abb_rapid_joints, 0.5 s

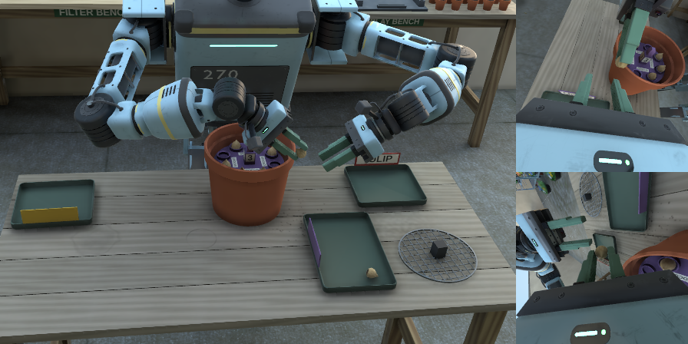R joints 98 20 -66 105 -95 61 -104, 463 96 997, 1 77 -64, 3 -64 -77, 22. L joints 109 60 -81 106 -52 56 122, 495 158 989, 1 -81 -59, -100 0 -2, 35. Torso joints 395. Base. Camera 1642 -188 1780, -81 13 -58, 13 99 5
T_ROB_R: MoveAbsJ [98.2,20.4,-66.2,105.1,-94.6,60.9,-104.0], vmax, fine, tool0;
T_ROB_R: g_MoveTo 21.7;
T_ROB_L: MoveAbsJ [109.1,59.7,-81.4,105.7,-51.6,56.1,122.1], vmax, fine, tool0;
T_ROB_L: g_MoveTo 34.9;
Set_torso [395.3];
Set_base [0.0,0.0,0.0];

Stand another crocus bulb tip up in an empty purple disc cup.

T_ROB_R: MoveAbsJ [113.9,14.0,-74.2,109.7,-90.6,84.2,-107.5], vmax, fine, tool0;
T_ROB_R: g_MoveTo 19.0;
T_ROB_L: MoveAbsJ [116.3,43.7,-92.7,82.2,-72.5,72.8,113.0], vmax, fine, tool0;
Set_torso [394.4];
Set_base [-0.2,-0.1,0.0];
